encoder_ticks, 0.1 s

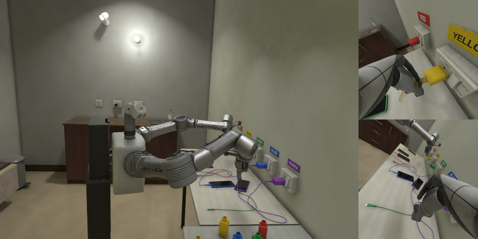R joints 87 101 -69 113 132 -61 -31, 540 -370 202, 4 8 -100, 50 86 9, 7, tips 17 34 122, 18 68 124, 7 47 80, -11 43 71. L joints 94 41 -81 58 69 -88 120, 868 280 151, 26 -20 -94, -23 -96 14, 0, tips 19 -45 123, 19 -61 123, 7 -48 67, -12 -46 61. Torso joints 515. Base. Camera -70 -1335 690, 29 94 -19, 96 -29 4
3040,3197,1267,3332,3553,1357,1699,7,17,34,122,18,68,124,7,47,80,-11,43,71,3118,2515,1122,2710,2832,1044,3411,0,19,-45,123,19,-61,123,7,-48,67,-12,-46,61,515,0,0,2048

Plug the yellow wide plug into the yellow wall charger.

3041,3199,1268,3335,3553,1358,1700,9,17,32,122,18,69,124,7,47,80,-11,43,71,3119,2524,1124,2726,2833,1035,3416,0,19,-45,123,19,-63,123,7,-49,67,-12,-46,61,515,0,0,2048
